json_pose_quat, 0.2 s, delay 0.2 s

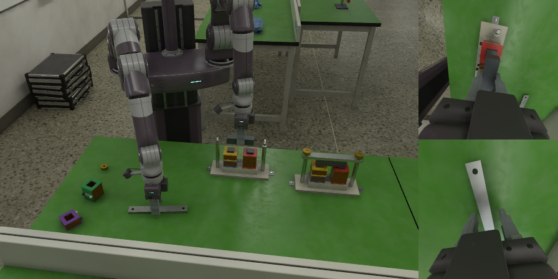R 499 -129 35, 0 -1 -100, 98 -18 0, 50. L 336 211 160, 0 0 -100, 95 -31 0, 26. Base. Camera 1422 -86 948, -81 13 -58, 17 98 -2
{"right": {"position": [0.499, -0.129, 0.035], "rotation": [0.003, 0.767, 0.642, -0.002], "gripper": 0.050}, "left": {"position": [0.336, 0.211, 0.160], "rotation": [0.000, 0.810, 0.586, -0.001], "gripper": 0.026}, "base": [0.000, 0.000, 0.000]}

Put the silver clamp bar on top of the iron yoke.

{"right": {"position": [0.498, -0.129, 0.035], "rotation": [0.002, 0.767, 0.642, -0.001]}, "left": {"position": [0.336, 0.212, 0.144], "gripper": 0.016}}
